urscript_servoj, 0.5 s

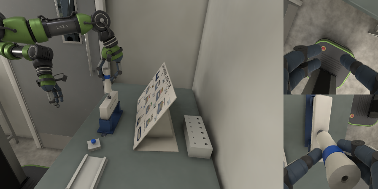R joints -36 45 51 -10 -73 -156, 614 157 250, -24 -5 -97, -95 -22 24, 20, tips 0 -20 145, 12 17 146, -12 18 146. L joints -18 -21 116 24 -67 122, 365 110 120, 11 12 -99, 37 -93 -8, 26, tips 0 22 145, 12 -21 147, -12 -21 147. Torso joints 826. Base. Camera 862 -497 533, -12 87 -47, 99 14 2
servoj([-0.6242, 0.7939, 0.8952, -0.1761, -1.2698, -2.7246]) # right
rq_move(214) # right
set_thumb([0.000, -0.020, 0.145]) # right
set_index([0.012, 0.017, 0.146]) # right
set_middle([-0.012, 0.018, 0.146]) # right
servoj([-0.3082, -0.3700, 2.0268, 0.4215, -1.1735, 2.1342]) # left
rq_move(202) # left
set_thumb([0.000, 0.022, 0.145]) # left
set_index([0.012, -0.021, 0.147]) # left
set_middle([-0.012, -0.021, 0.147]) # left
set_torso([0.826])
set_base([0.000, 0.000, 0.0000])

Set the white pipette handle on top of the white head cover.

servoj([-0.6211, 0.8035, 0.8309, -0.1711, -1.2220, -2.7185]) # right
rq_move(244) # right
set_thumb([0.000, -0.012, 0.143]) # right
set_index([0.012, 0.012, 0.144]) # right
set_middle([-0.012, 0.012, 0.144]) # right
set_middle([-0.012, -0.022, 0.147]) # left
set_base([0.000, 0.000, -0.0001])
